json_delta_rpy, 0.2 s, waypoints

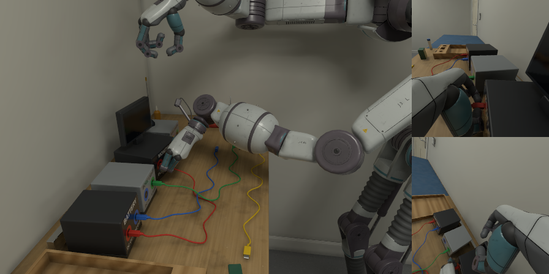R 803 -23 421, -1 0 -100, 97 24 -1, 11, tips 24 36 133, 26 80 135, 9 54 92. L 834 -60 42, 55 -15 -82, -25 -97 1, 1, tips 18 -42 132, 27 -70 135, 9 -56 79. Base. Camera 798 870 594, -11 -90 -43, -99 14 -3

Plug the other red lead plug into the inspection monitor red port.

{"right": {"position": {"x": -0.2, "y": 0.2, "z": 0.4}, "thumb": {"thumb_x": -0.2, "thumb_y": -0.6, "thumb_z": 0.0}, "index": {"index_x": 0.1, "index_y": 0.1, "index_z": -0.6}, "middle": {"middle_x": 0.0, "middle_y": 0.2, "middle_z": -0.3}}, "left": {"position": {"x": 0.3, "y": -0.1, "z": -0.1}, "grip": 0.06, "thumb": {"thumb_x": 2.0, "thumb_y": 5.4, "thumb_z": 1.0}, "index": {"index_x": -0.5, "index_y": -6.6, "index_z": 0.0}, "middle": {"middle_x": 0.0, "middle_y": 0.4, "middle_z": 2.5}}, "base": {"forward": 0.3, "left": -0.1, "turn_left": 0.0}}
